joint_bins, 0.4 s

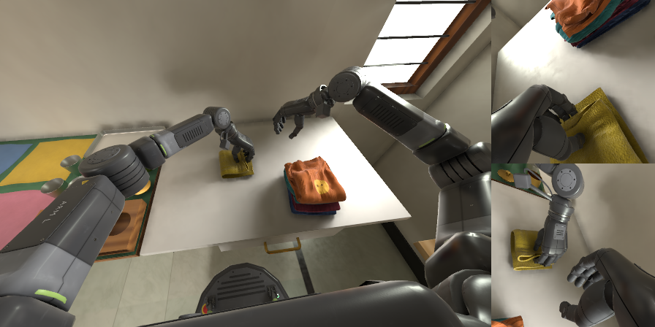R joints 75 56 -61 101 89 -66 -9, 511 -213 1012, 4 4 -100, 65 76 5, 32, tips 15 24 124, 21 70 126, 4 70 125, -12 71 121, -27 73 110. L joints 77 5 -83 55 94 -64 -44, 538 -61 859, -1 14 -99, -3 99 14, 21, tips 15 -31 124, 21 -68 125, 4 -66 126, -13 -62 121, -27 -64 109. Torso joints 294. Base. Head -8 48. Camera 90 -13 1381, 63 -9 -77, -14 -99 0

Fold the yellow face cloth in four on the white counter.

128 128 128 128 128 128 128 84 128 128 128 128 128 128 128 128 128 128 128 128 128 128 128 126 128 130 129 129 132 127 55 128 128 128 128 128 128 128 128 128 128 128 128 128 128 128 128 128 128 128 128 128
